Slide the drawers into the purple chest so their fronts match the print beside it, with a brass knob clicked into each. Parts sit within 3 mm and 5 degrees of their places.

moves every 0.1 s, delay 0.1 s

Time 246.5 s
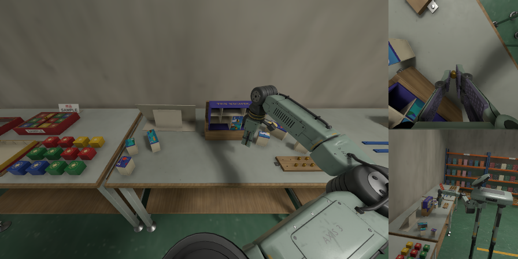C539 R561614366500600500430500428011e583565279 E511539

R426494514500531500500e479488533
R428494512500531500500e476488534
R429494512500530500500e472488536
R427495513500530501500e468489537
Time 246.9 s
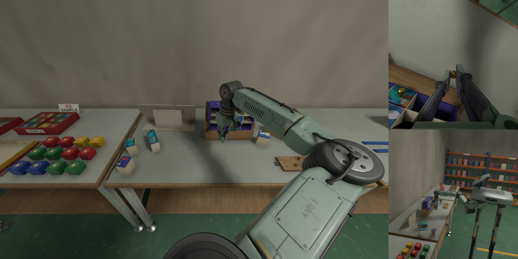C539 R531611372501600500407501464011e574560293 E511539

R428494513501530501500e465490536
R427494513501531501500e459489537
R427494513500531500500e455488535
R427494513500530500500e451489533
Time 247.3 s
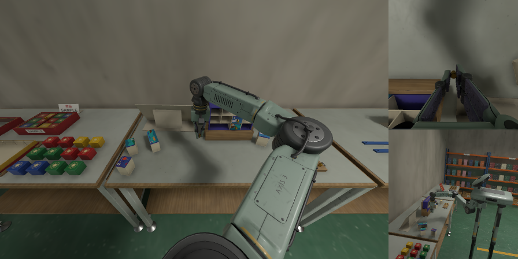C539 R501609377500600500400500506011e559556309 E511539

R428495512501530500500e449491530
R429495512501530501500e446493527
R428495513501530501500e442494524
R429497513501530500500
